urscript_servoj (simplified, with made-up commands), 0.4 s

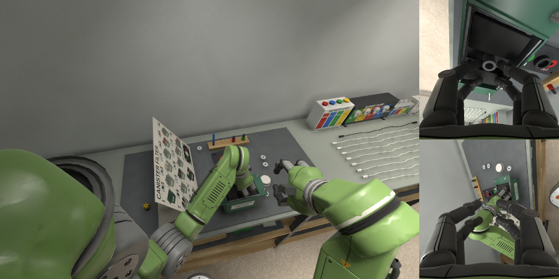R joints -28 -41 85 108 122 145 -53, 408 -23 1212, 57 30 -77, -71 -29 -64, 25, tips 18 -20 147, 18 20 146, -18 20 147, -18 -20 147. L joints -12 -16 48 81 145 119 33, 504 85 933, 24 -15 -96, 50 87 -1, 26, tips 18 21 147, 18 -21 147, -18 -19 147, -18 19 147. Torso joints 791. Base. Camera 103 36 1637, 60 31 -74, 46 -89 0
right: servoj([-0.4944, -0.7195, 1.4849, 1.8780, 2.1230, 2.5375, -0.9329])
right: rq_move(205)
right: set_thumb([0.018, -0.020, 0.147])
right: set_index([0.018, 0.020, 0.146])
right: set_middle([-0.018, 0.020, 0.147])
right: set_ring([-0.018, -0.020, 0.147])
left: servoj([-0.2061, -0.2776, 0.8302, 1.4080, 2.5351, 2.0760, 0.5755])
left: rq_move(202)
left: set_thumb([0.018, 0.021, 0.147])
left: set_index([0.018, -0.021, 0.147])
left: set_middle([-0.018, -0.019, 0.147])
left: set_ring([-0.018, 0.019, 0.147])
set_torso([0.791])
set_base([0.000, 0.000, 0.0000])

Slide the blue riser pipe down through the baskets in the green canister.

right: set_index([0.018, 0.020, 0.147])
right: set_middle([-0.018, 0.021, 0.147])
left: servoj([-0.2061, -0.2876, 0.9139, 1.4139, 2.4634, 2.1994, 0.5102])
left: rq_move(205)
left: set_ring([-0.018, 0.020, 0.147])
set_base([0.000, 0.000, -0.0006])
